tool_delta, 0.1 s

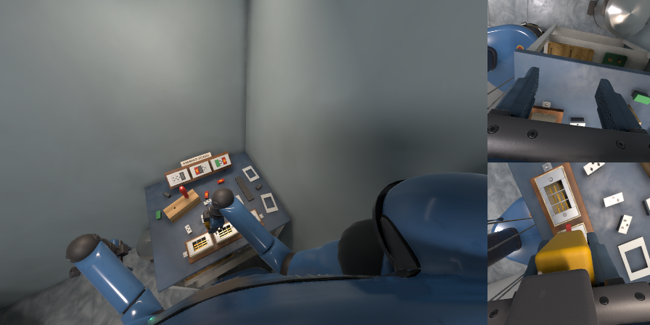R -140 715 233, -31 95 -8, -25 0 97, 46. L -471 756 108, 0 100 0, -44 0 90, 72. Base. Camera 931, 0 78 63, 100 0 0

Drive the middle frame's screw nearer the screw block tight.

R496501490499500502490 L500500500500500500500 B500500500
